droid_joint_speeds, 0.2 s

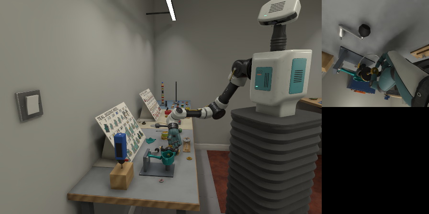R joints 1 33 99 82 -72 126, 454 -225 869, 51 86 1, -14 10 -98, 11, tips 18 28 107, 18 64 108, 6 45 62, -10 42 56, -22 42 51. Torso joints 390. Base. Camera 852 628 1300, -37 -91 -21, -92 38 -2

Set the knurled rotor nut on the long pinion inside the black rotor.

[0.18, -0.37, -0.03, -0.38, -0.17, 0.10, 1.00, 0.000, 0.000, 0.000, 0.000, 0.000, 0.000, 0.000, 0.000, 0.000, 0.000, 0.000, 0.000, 0.000, 0.000, 0.000, 0.000, 0.000, 0.000, 0.00]
